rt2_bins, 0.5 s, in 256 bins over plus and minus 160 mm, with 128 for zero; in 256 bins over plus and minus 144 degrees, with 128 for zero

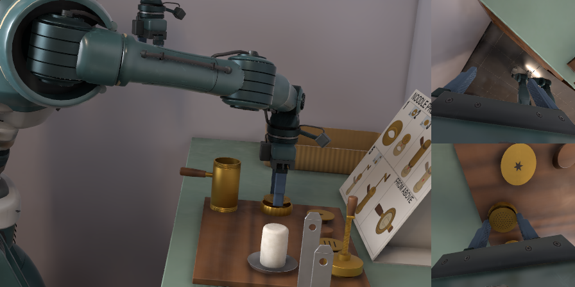R 557 -38 848, 0 0 -100, -40 -92 0, 56. L 415 424 1049, 0 0 -100, 0 -100 0, 110. Base. Camera -181 -1300 1328, 41 88 -25, 91 -40 7

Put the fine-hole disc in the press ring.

0 128 128 125 128 128 128 89 128 128 128 128 128 128 0 128 128 128
